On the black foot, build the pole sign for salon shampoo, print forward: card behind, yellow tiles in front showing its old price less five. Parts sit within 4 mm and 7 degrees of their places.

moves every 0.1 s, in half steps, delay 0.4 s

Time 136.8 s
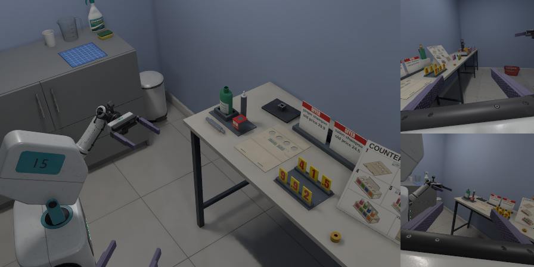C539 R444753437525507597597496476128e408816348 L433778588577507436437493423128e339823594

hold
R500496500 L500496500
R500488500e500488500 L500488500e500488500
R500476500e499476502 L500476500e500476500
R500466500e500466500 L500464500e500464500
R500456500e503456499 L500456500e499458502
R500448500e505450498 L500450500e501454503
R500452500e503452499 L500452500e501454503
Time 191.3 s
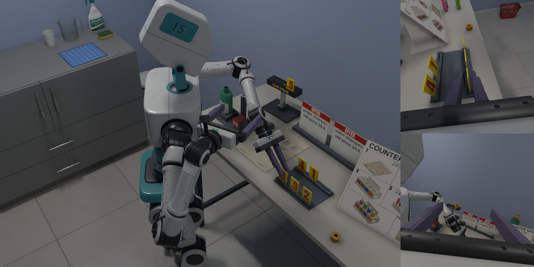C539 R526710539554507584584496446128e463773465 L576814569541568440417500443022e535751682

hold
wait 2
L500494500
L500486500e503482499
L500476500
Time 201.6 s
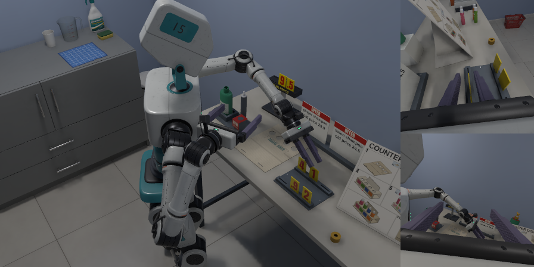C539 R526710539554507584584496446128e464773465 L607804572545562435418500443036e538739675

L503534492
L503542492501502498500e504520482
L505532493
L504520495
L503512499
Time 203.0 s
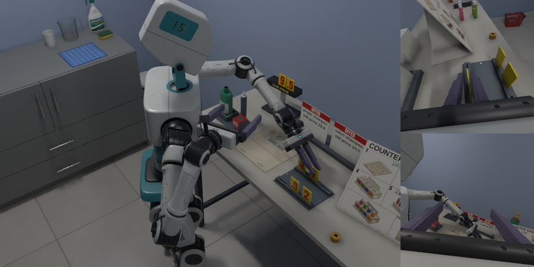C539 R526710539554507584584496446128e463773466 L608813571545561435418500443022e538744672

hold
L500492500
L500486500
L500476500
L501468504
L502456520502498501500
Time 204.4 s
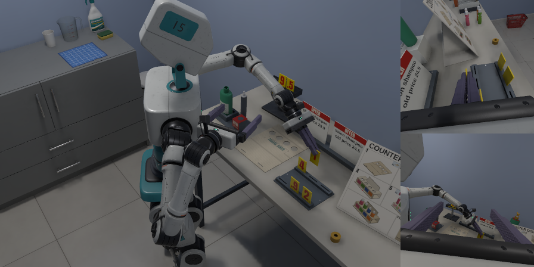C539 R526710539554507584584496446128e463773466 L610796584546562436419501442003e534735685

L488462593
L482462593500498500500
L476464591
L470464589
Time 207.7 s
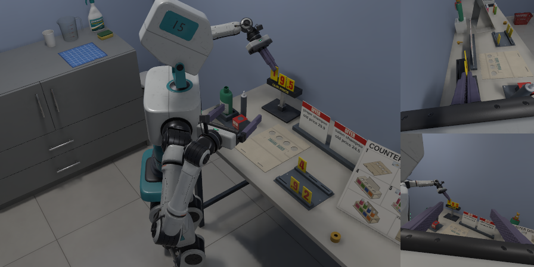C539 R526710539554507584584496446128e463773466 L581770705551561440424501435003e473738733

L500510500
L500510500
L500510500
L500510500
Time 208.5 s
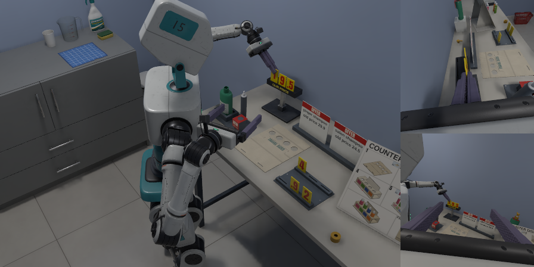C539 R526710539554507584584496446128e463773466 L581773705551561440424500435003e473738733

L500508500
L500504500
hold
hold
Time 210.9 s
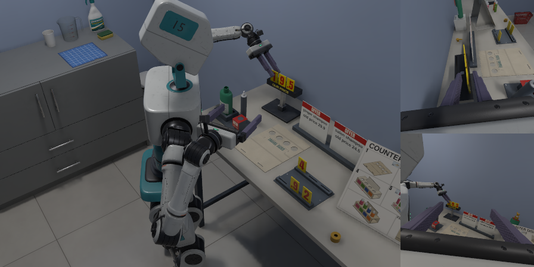C539 R526710539554507584584496446128e463773466 L581777705551562440424500435030e473739733

L500466500
L501458496
L510452482
L521454465500502500506e524484493
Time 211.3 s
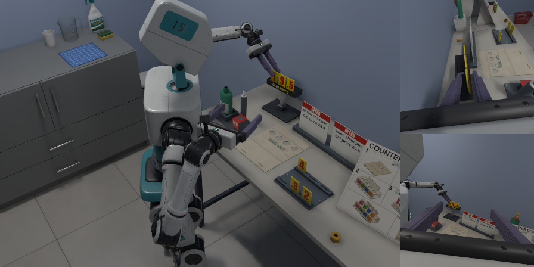C539 R526710539554507584584496446128e463773466 L581775705552561440424500435030e473739733

L537458443499504497500e537482492
L548464426e546482489
L550474418500502500500
L553478417498502499500
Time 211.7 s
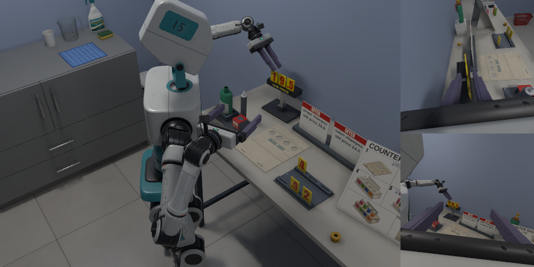C539 R526710539554507584584496446128e463773466 L583766703551561440424500435030e474738733

L553484417498502499500
L555490418498502499500
L555496416499502497500
L554502415499502497500
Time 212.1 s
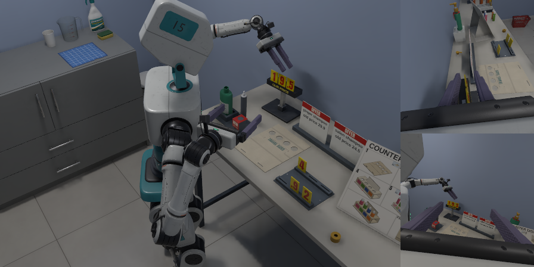C539 R526710539554508584584496446128e463773466 L593759686550561439422501437036e484734730

L553506417498502499500
L553512417498502499500
L553520417499502497500e558496457
L552526419e557496452
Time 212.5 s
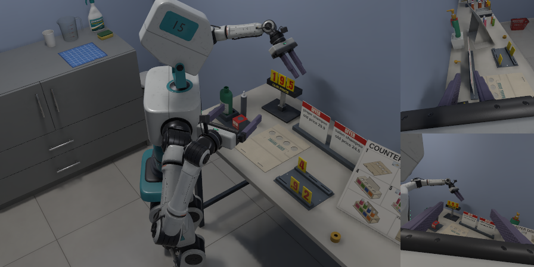C539 R526710539554508584584496446128e463773466 L605757668549560437421501439036e498731724

L551528421499502497500
L551532421
L551536423
L551540423498502499500
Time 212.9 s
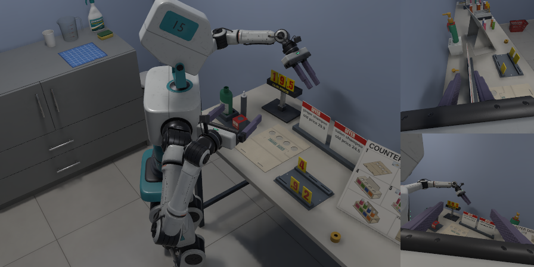C539 R526710539554507584584496446128e463773466 L617760649548559435420500440036e511730715

L550544424
L547546428
L544542437501500498500
L538538446
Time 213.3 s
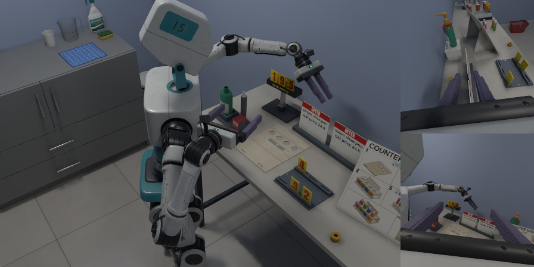C539 R526710539554508584584496446128e463773466 L629768631548558434419500441036e524732703

L526528463
L516518478
L509508493
hold
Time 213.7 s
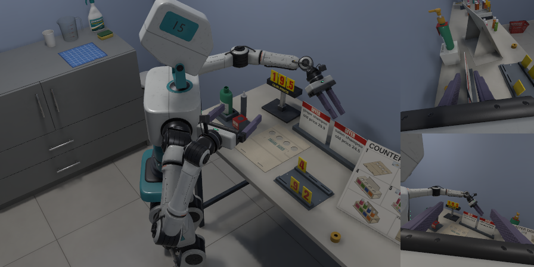C539 R526710539554508584584496446128e463773466 L638777618547558433418500443036e534738685

hold
hold
hold
L501510498500502500486
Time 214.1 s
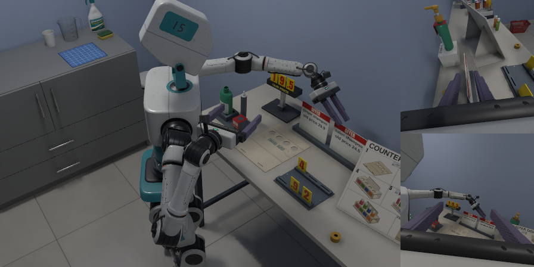C539 R526710539554508584584496446128e463773466 L642781612547558433418500442036e537741676

L501522496
L504538495498500499500
L505546493498500499500
L504540495
L501524496
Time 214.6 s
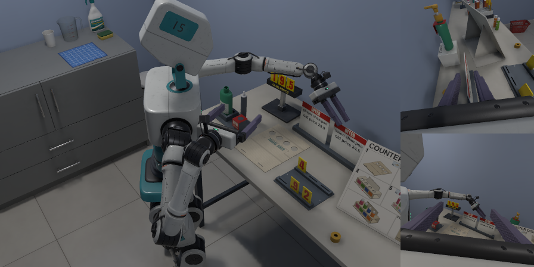C539 R526710539554507584584496446128e463773466 L642782612547558433418501443036e537742676

L501510498
hold
hold
L500500500500500500478
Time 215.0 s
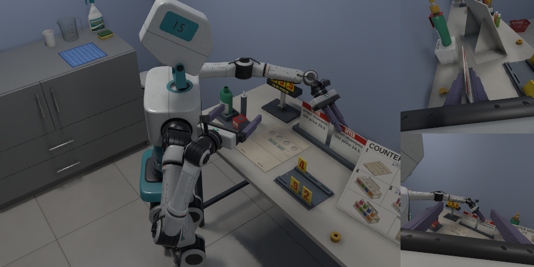C539 R526710539554507584584496446128e463773466 L643791611547557433418500443022e538747673

hold
hold
hold
hold
hold
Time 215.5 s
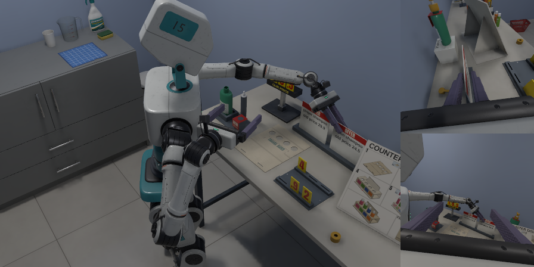C539 R526710539554507584584496446128e463773466 L643792610547557433418500443022e538748672

L500494500
L500486500
L500476500
L499466502
L500452517
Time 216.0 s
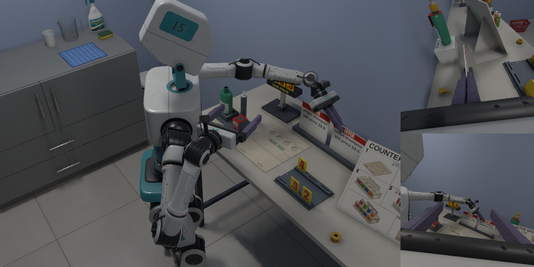C539 R526710539554507584584496446128e463773466 L643792610547557433418500443002e538748672

L500438536500498500500
L499432557
L497432573499498502500
L498436584500496500500
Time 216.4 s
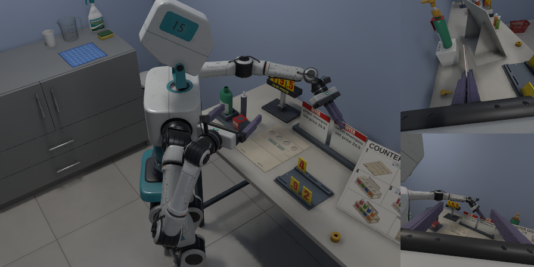C539 R526710539554507584584496446128e463773466 L643786611547557433418500443002e538745673

L497440586
L488442587500498500500
L481444589
L471448587500498500500
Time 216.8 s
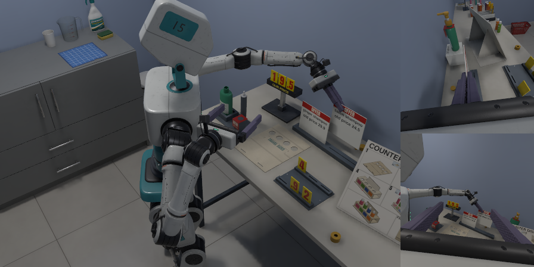C539 R526710539554507584584496446128e463773466 L643771625548557434419500441002e536738680

L464452585e463474561
L457454585500498500500e458474564
L452458583
L446460581499498502500
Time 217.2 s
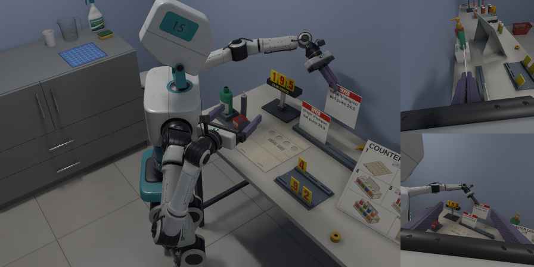C539 R526710539554507584584496446128e463773466 L639758644549557435420500440002e533732688

L444460580
L440462579
L438464578500500500500
L437468577
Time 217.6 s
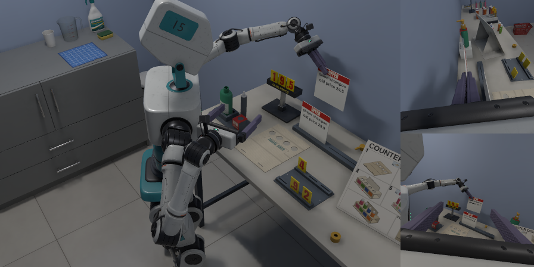C539 R526710539554507584584495446128e463773466 L631749661551557436421500439002e523727702

L435470577500498500500
L433474576
L432484578
L434498578499498502500
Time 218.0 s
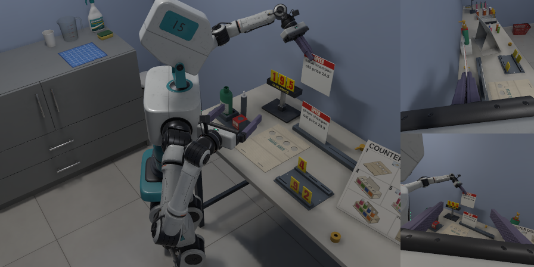C539 R526710539554507584584496446128e463773466 L616740681551557436422500438002e512725714

L438514573
L450536557500498500500
L467552539
L484548520
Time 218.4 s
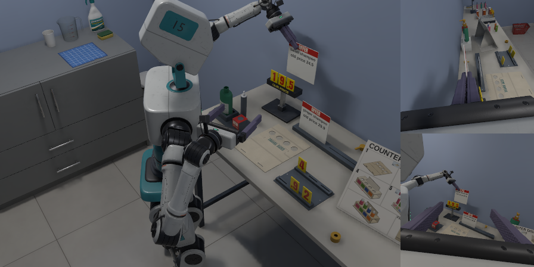C539 R526710539554507584584496446128e463773466 L601735698552557437423500437002e500725722

L494534504
L500522500
L500514500
L500508500
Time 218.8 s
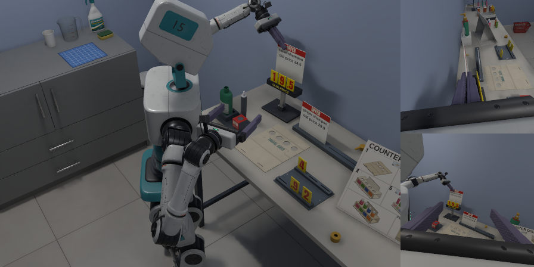C539 R526710539554507584584496446128e463773466 L591744709553557437424500435002e489730728

hold
L500500500
hold
hold
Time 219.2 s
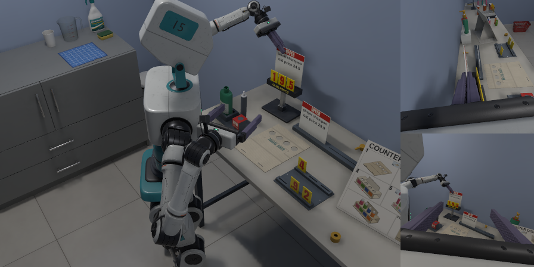C539 R526710539554507584584496446128e463773466 L591748709553557437424500435002e487732729

L500502500
L498506499500498500500
L498508499
L499510502
L500510500
L500512500
L500512500
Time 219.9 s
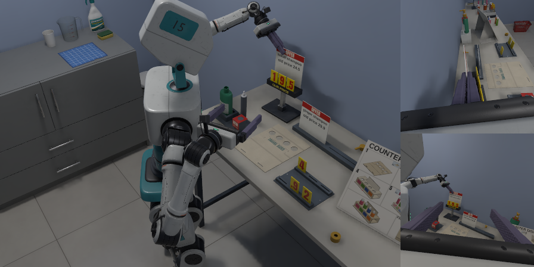C539 R526710539554507584584496446128e463773466 L591749709553558438424500435002e487733729

L500510500
L498510499501500498500
L499510497
L497510497501500496500
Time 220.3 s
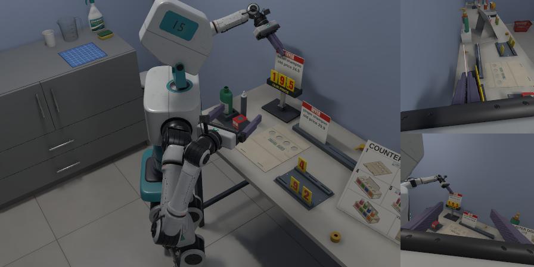C539 R526710539554507584584496446128e463773466 L591752710553557438424500435002e486734730

L496510499
hold
hold
hold
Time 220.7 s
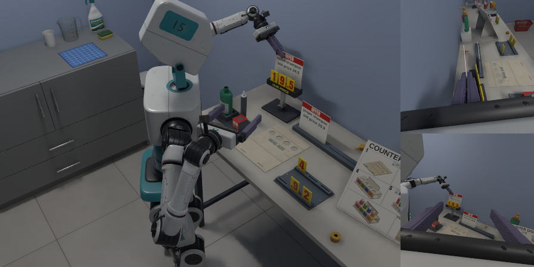C539 R526710539554507584584496446128e463773466 L590754709554557438424501435002e485734730

hold
hold
hold
hold
